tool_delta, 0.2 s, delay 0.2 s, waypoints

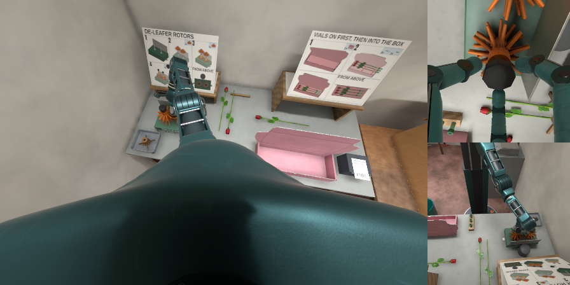R -187 677 474, 0 100 0, 49 0 87, 47, tips 0 -32 152, 27 16 152, -27 16 153. Base. Camera 863, 0 93 38, 100 0 0

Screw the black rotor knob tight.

R500500501500500502490t500505500i496497500m505497500 B500500500
